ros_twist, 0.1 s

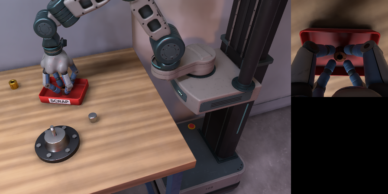R 613 -30 40, 0 0 -100, -38 93 0, 34, tips 0 -26 157, 27 0 157, 0 27 157, -25 0 158. Base. Camera 561 798 704, -23 -69 -68, -95 32 0

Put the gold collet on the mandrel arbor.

twist: {linear: {x: 0.068, y: -0.031, z: 0.145}, angular: {x: -0.06, y: -0.16, z: 0.10}}
gripper: {position: 0.042}
thumb: {thumb_x: 0.000, thumb_y: 0.000, thumb_z: 0.000}
index: {index_x: -0.012, index_y: 0.000, index_z: -0.001}
middle: {middle_x: 0.000, middle_y: 0.000, middle_z: 0.000}
ring: {ring_x: 0.000, ring_y: 0.000, ring_z: 0.000}
cmd_vel: {linear: {x: 0.000, y: 0.000}, angular: {z: 0.00}}
